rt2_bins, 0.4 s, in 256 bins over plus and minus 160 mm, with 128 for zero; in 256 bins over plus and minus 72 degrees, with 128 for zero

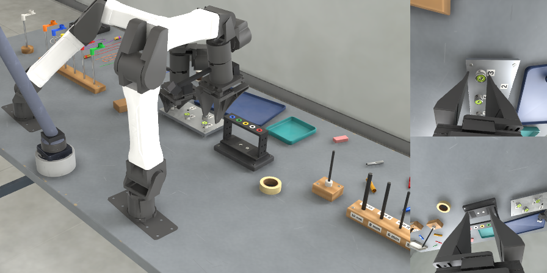R 308 -254 159, 16 0 -99, 0 100 0, 42. L 411 38 28, 0 -1 -100, 99 -12 0, 40. Camera -579 -1245 885, 57 65 -51, 76 -65 3

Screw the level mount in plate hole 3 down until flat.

0 128 128 128 128 128 128 112 128 137 128 126 128 215 120
